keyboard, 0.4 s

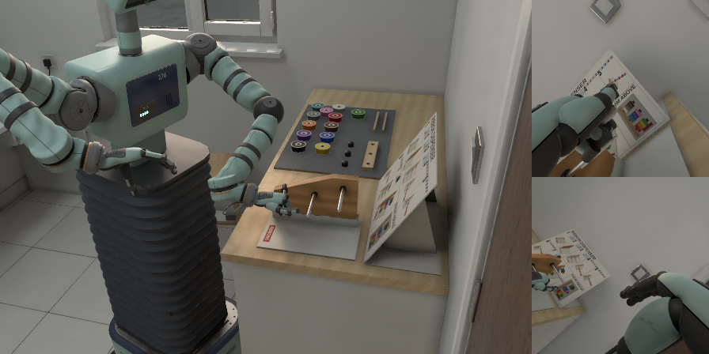R -263 535 915, 49 87 8, 85 -50 14, 81, tips 13 -10 103, 18 89 104, 3 90 105. L 33 782 1094, 55 83 -11, -82 56 9, 0, tips 45 -84 65, 19 -39 47, 4 -38 45. Base. Camera 875, -2 51 86, 100 5 0

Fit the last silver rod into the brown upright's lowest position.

L> d1 f71 w16 i5 q1 l1
